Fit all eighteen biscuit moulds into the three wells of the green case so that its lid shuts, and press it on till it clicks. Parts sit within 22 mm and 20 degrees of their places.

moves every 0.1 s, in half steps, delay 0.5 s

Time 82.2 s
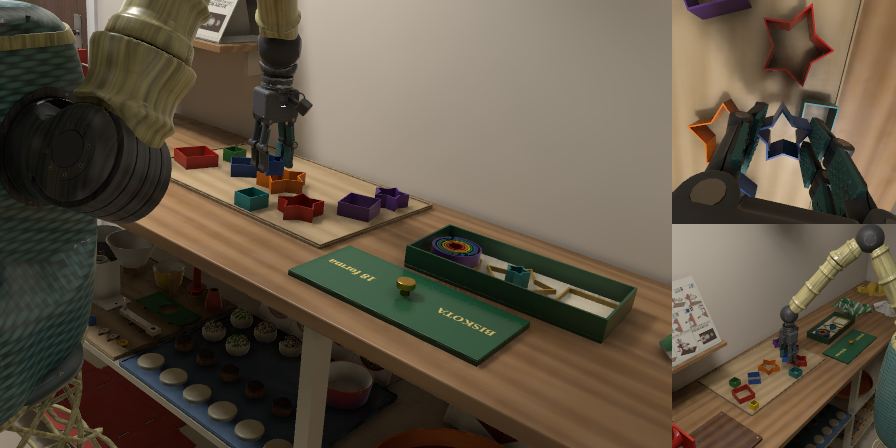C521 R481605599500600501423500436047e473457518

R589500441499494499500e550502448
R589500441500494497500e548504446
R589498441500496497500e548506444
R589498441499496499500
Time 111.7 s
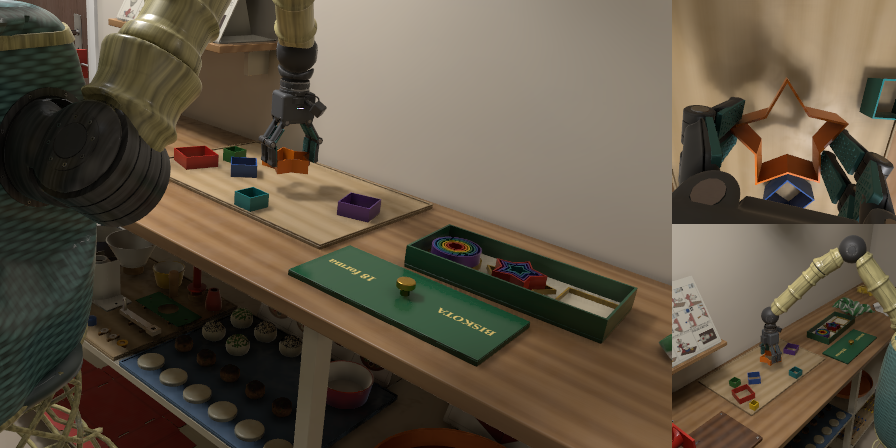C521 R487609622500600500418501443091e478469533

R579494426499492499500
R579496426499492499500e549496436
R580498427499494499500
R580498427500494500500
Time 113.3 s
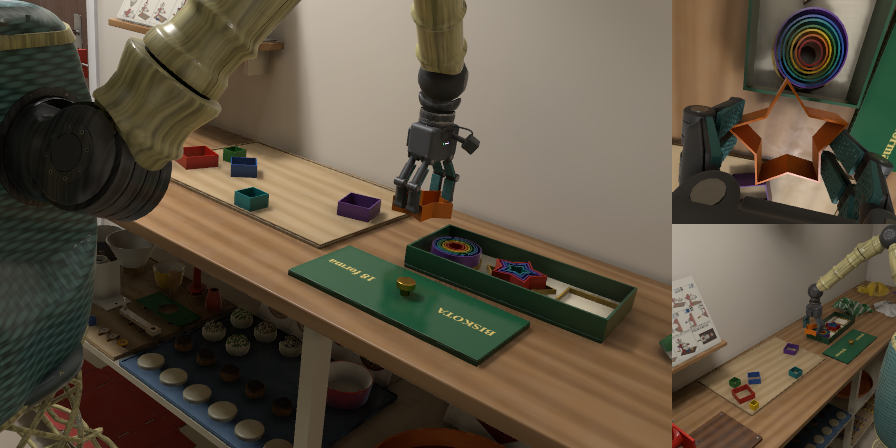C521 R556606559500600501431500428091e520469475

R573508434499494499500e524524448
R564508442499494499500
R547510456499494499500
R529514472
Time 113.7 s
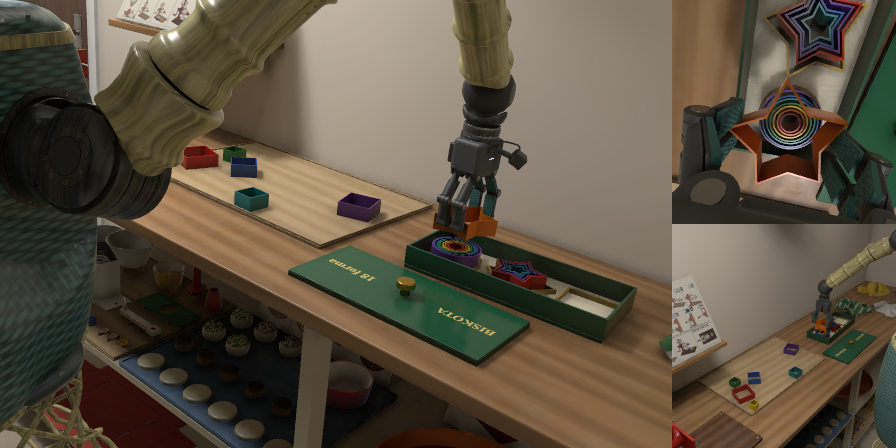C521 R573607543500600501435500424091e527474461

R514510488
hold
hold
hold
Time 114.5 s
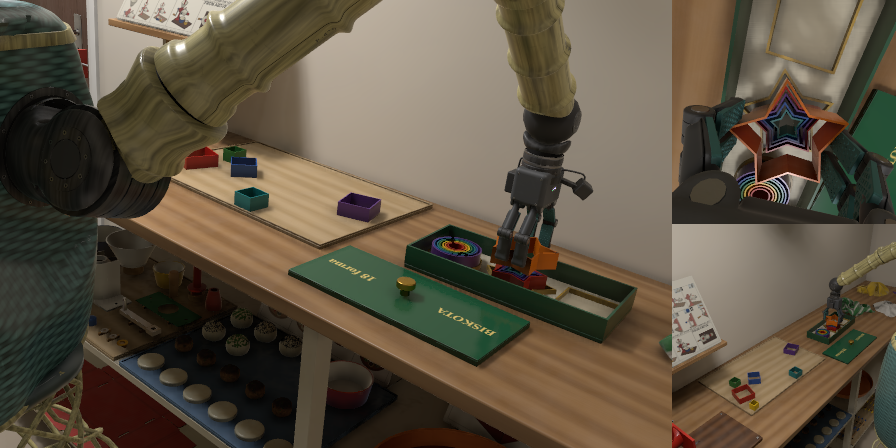C521 R591611527500600500439500420091e533480451

hold
hold
hold
R500520500
R500540500500498500500e518520504
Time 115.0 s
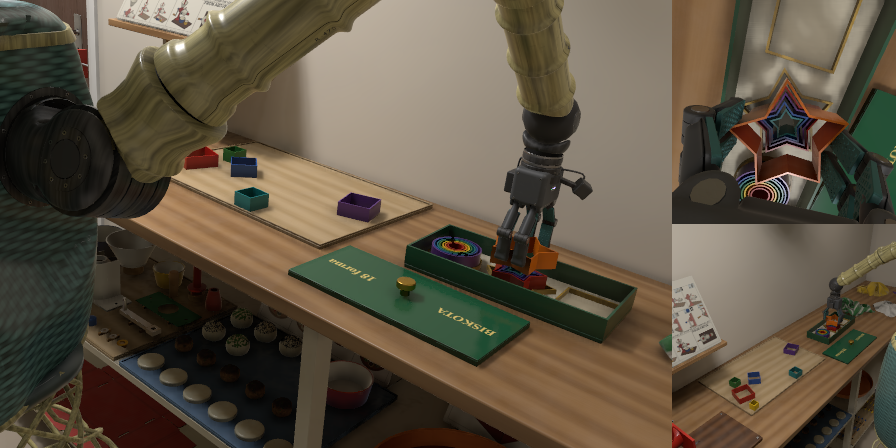C521 R591611527500600500439500421091e533480451

R500544500
R500538500
R499528501501500499500
R497520503
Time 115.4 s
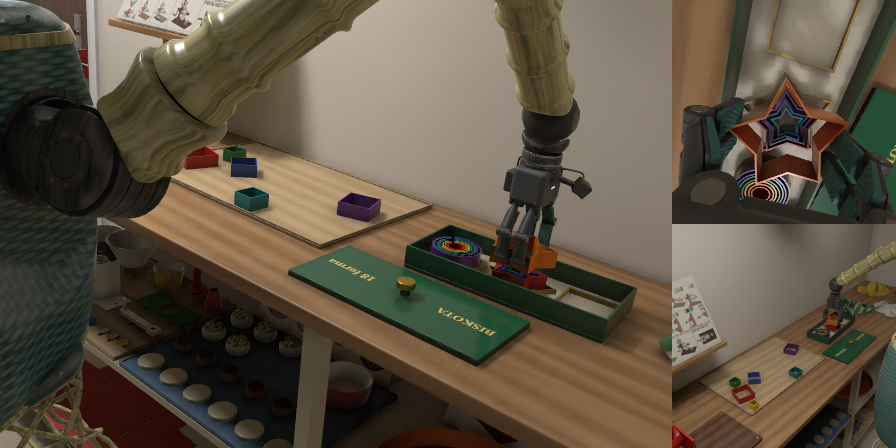C521 R591612527500600500439500420091e534480452

R497510500
R500504500500500500515
hold
R500502500
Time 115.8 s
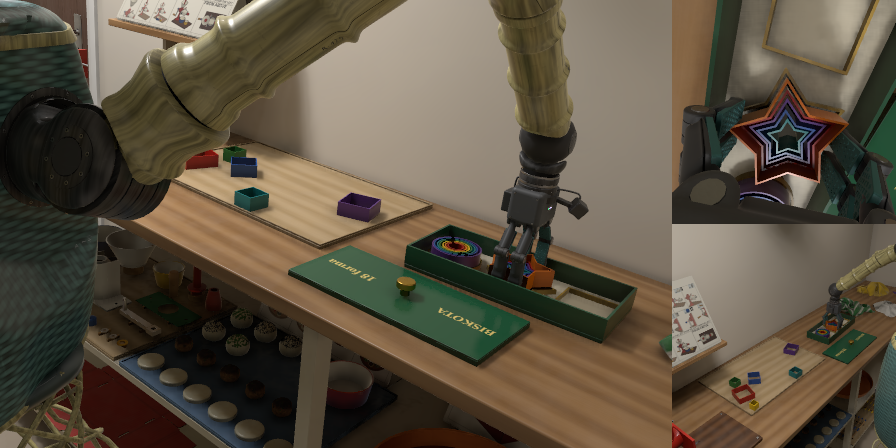C521 R591621527500600500440500420091e537484454

hold
R497498500
hold
hold
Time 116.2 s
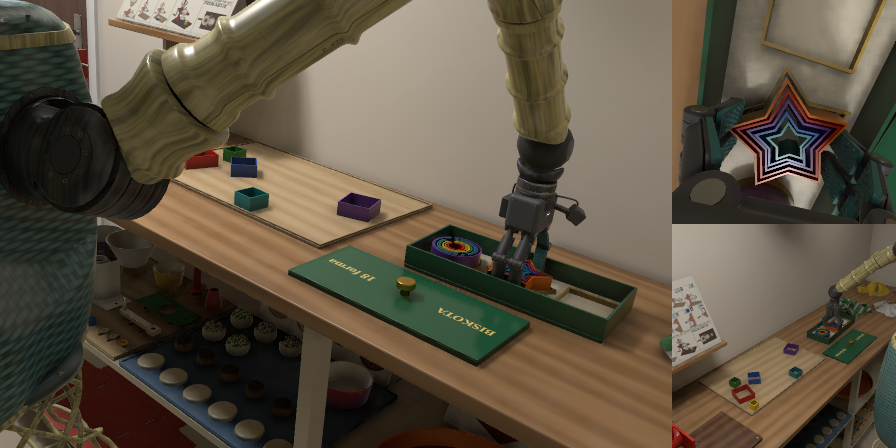C521 R591623527500600500440500420095e538485455

R500472500
R496446502e482480478
R478446512
R458464524500500500460
R437480540500500500460e474470525
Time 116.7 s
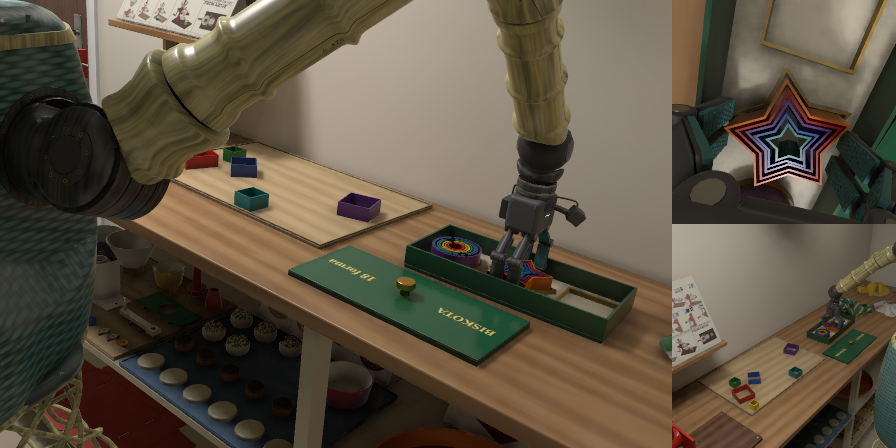C521 R591623527500600500440500420106e538485455

R418488552500500500460e471470536
R407490558500500500460e469468545
R402488559500500500476e466468550
R403490562e466470550
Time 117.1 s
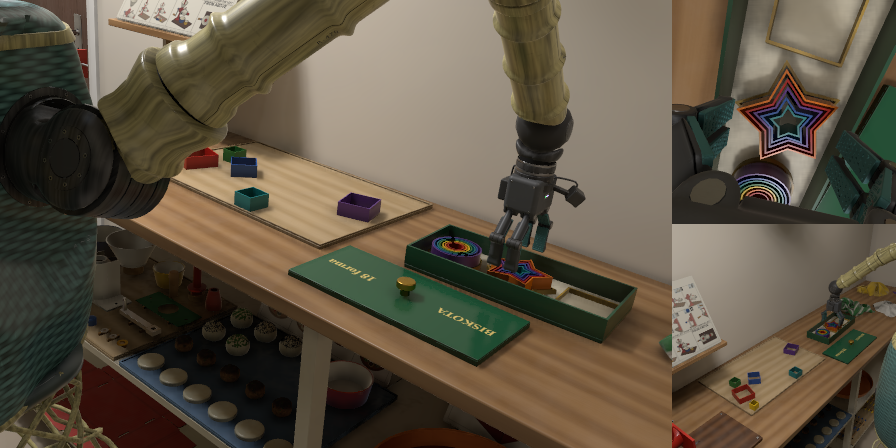C521 R588614528500600501440501420106e534481453

R404490561
R403492559500498503500
R403492559e465478552
R404492561e465480549
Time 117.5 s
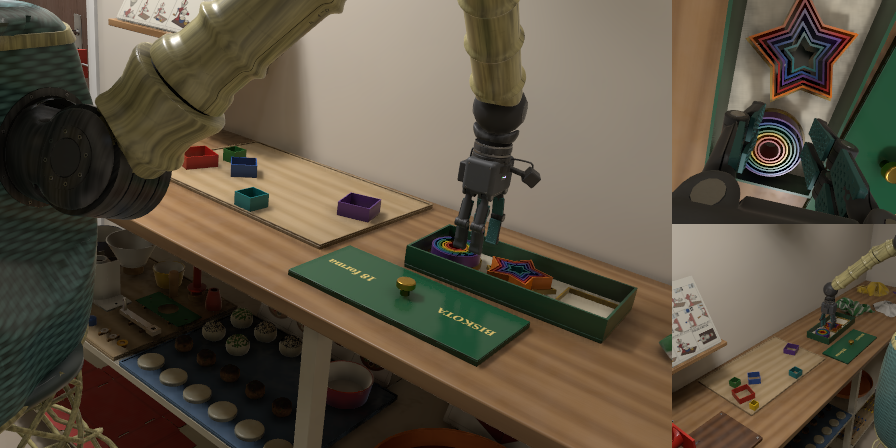C521 R571612540501600500440501420048e528474460

R404492561e462482552
R401494561e459482555
R403494562e458484556
R404494561e456486555
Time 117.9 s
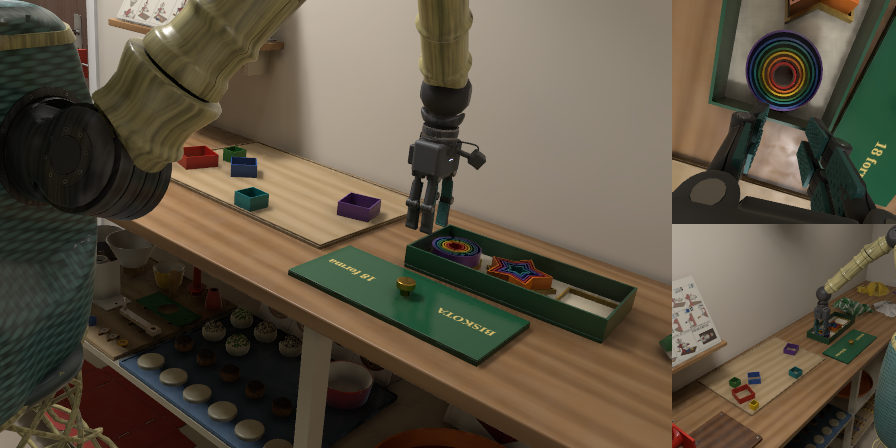C521 R550610552501600500441500420044e519467473

R404496561e456490555
R404496561e455492554
R403494562e452492554
R403494562e451494555
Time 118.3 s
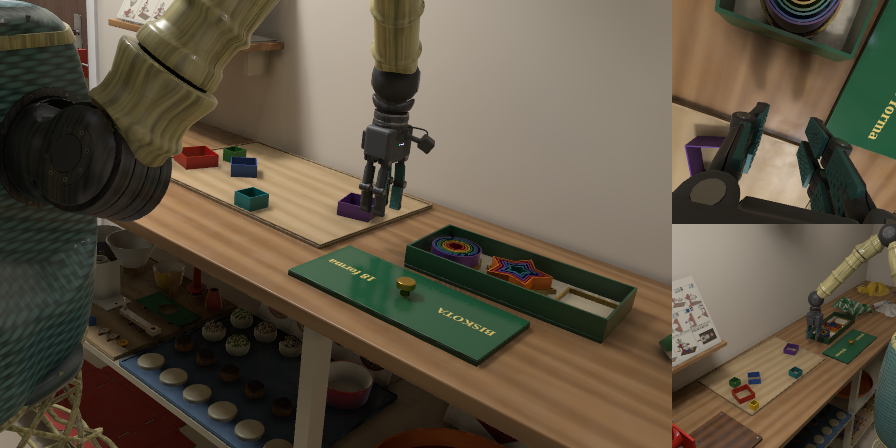C521 R529609565501600500441500419044e510463485

R404494561e452496554
R404496561501498501500e450498552
R404496561e449502551
R403496562e446504551
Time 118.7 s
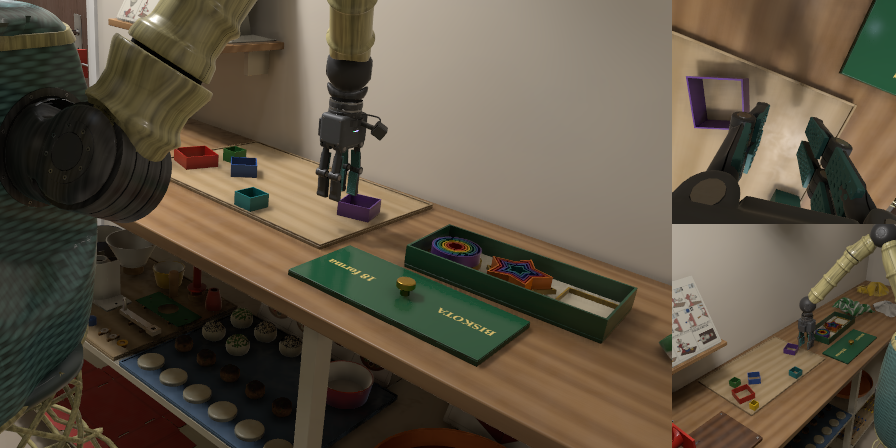C521 R506608580500600500441500420044e496460501

R403496562e446504551
R404496561e448506549
R404498561e446510548
R404498561e446512545
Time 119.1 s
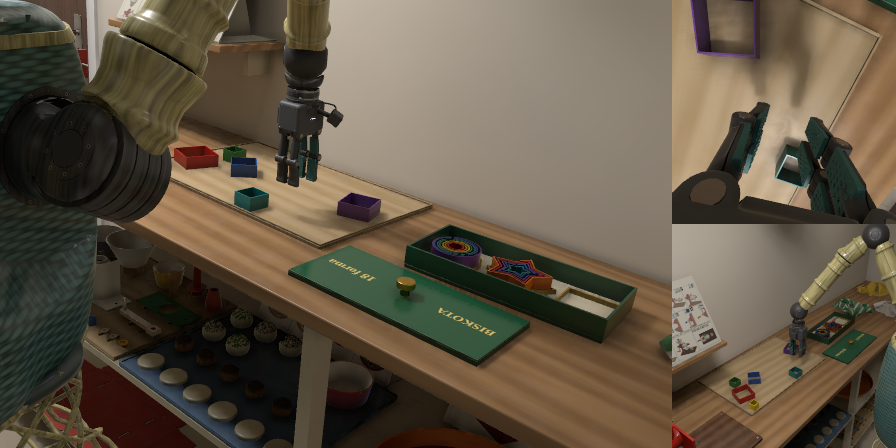C521 R488607591501600500441500419044e487459510

R404498561e446514545
R404498561e445516547
R404500561e443520545
R404502561e443522545
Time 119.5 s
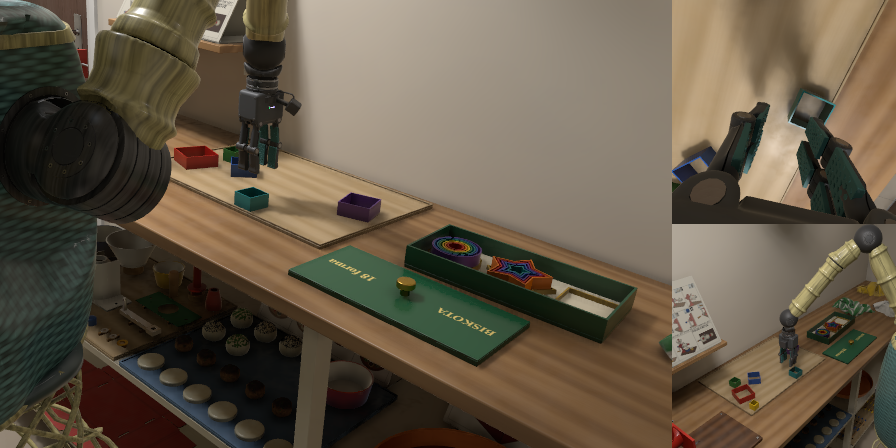C521 R465607605500600500441500419044e471460525

R405504559e445524544
R405504559e443526543
R403504559e442530541
R407504558501498501500e450532541
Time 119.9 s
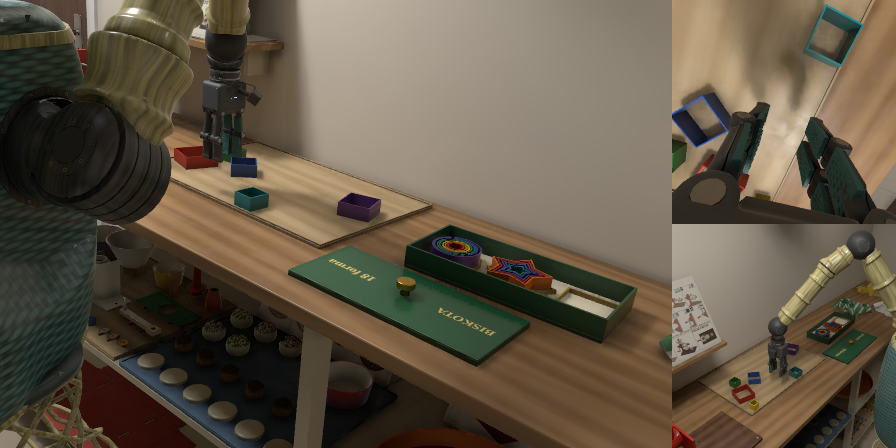C521 R444607619500600500441500419044e458464535

R416506550e476536540
R436510541e491532536
R457514528e502530530
R478508515e505516515
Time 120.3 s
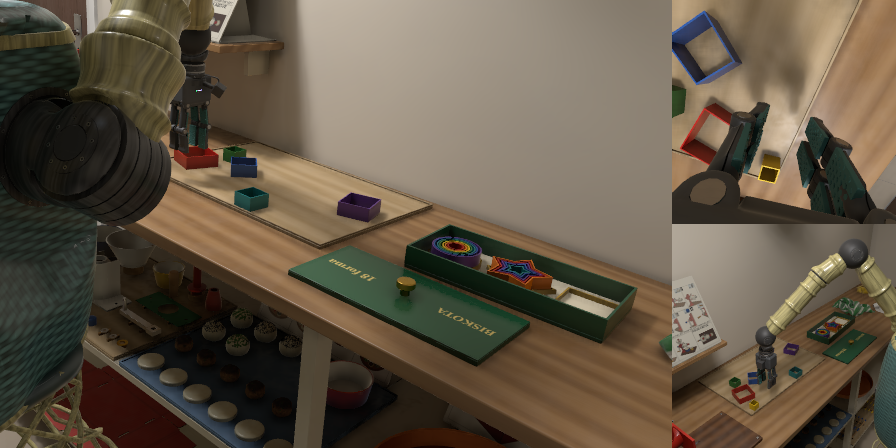C521 R426607630500600500441500419044e449468542

Re504506504
hold
hold
hold
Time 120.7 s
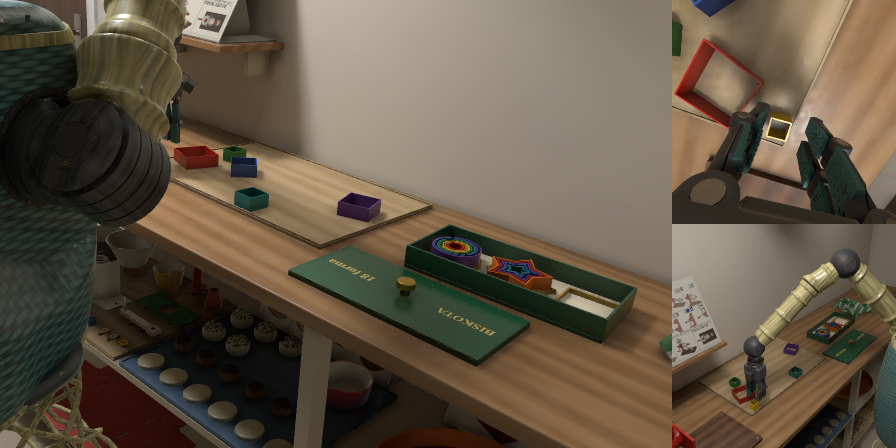C521 R409610641500600500442500419044e441477552

hold
R501500499
hold
hold
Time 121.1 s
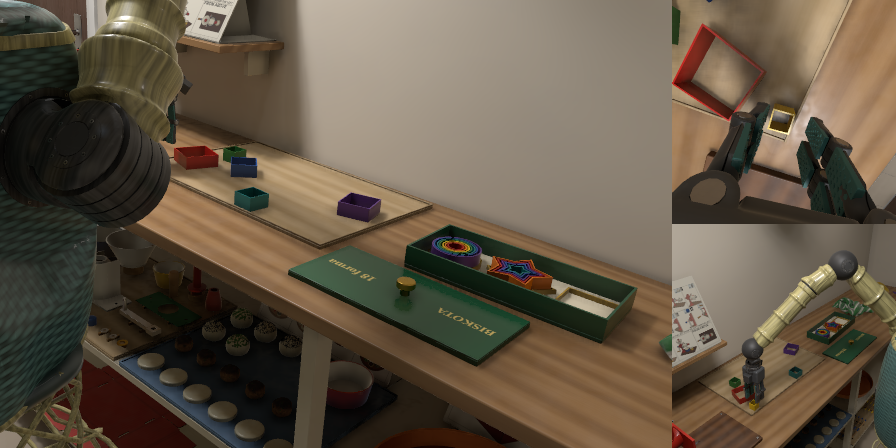C521 R408610641500600500442500419044e442478553

hold
R500536503
R503566506e494534533
R502562504e498532528
R503532503e498516514
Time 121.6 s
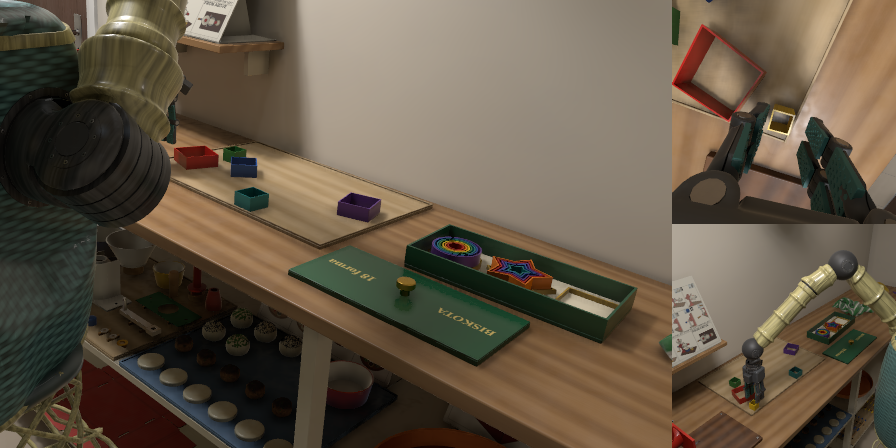C521 R408610641500600500442500419044e442477553

Re497506506
R499500499
hold
R500502500500500500481
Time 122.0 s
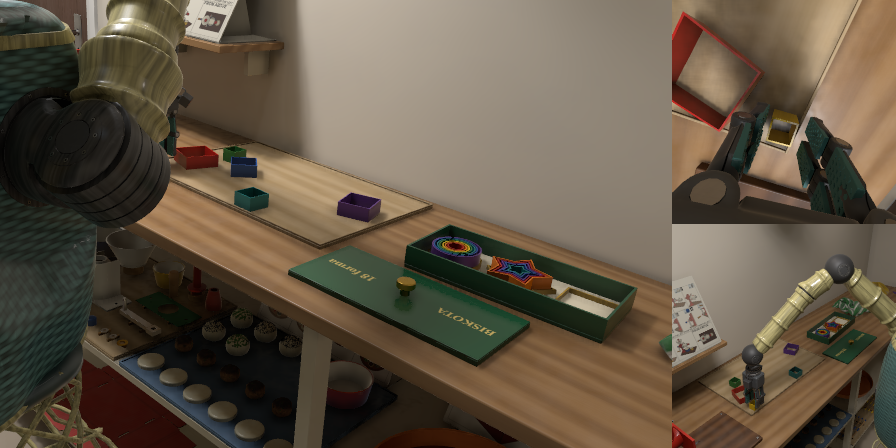C521 R408620642500600500442500419044e441483557

hold
hold
hold
hold
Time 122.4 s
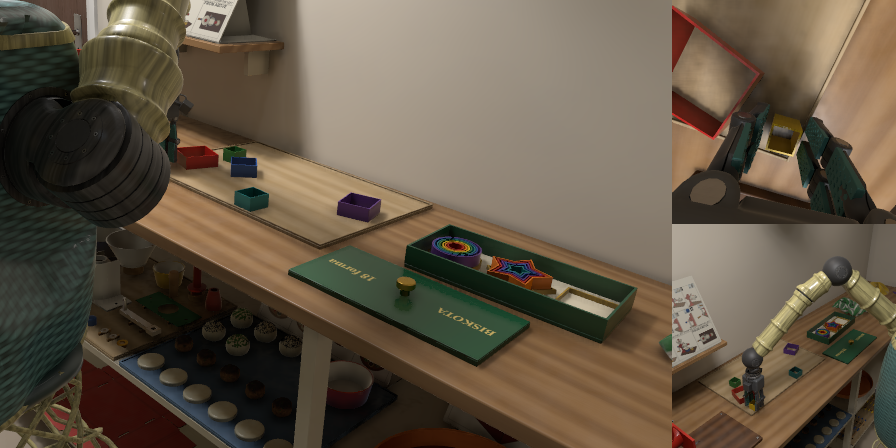C521 R408621642500600500442500419044e441483558

R500498500500500500494
hold
hold
hold
R500484500
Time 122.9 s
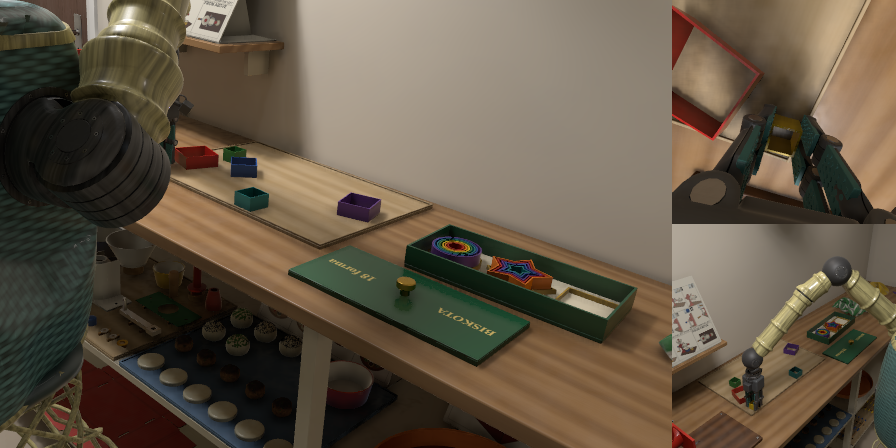C521 R408622642500600500442500419029e441483558

R500464500
R499448499e507476479
R501442496e509474476
R519452488e518472473
R536468476e529472472
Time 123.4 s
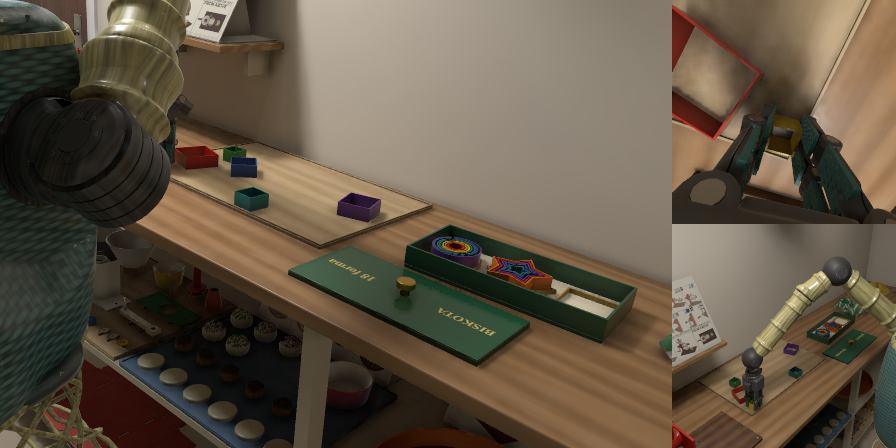C521 R408621642500600500442500419029e441483557

R561484462e543472466
R581490450e554470460
R592494441e561470456
R593492440499500499500e560470455
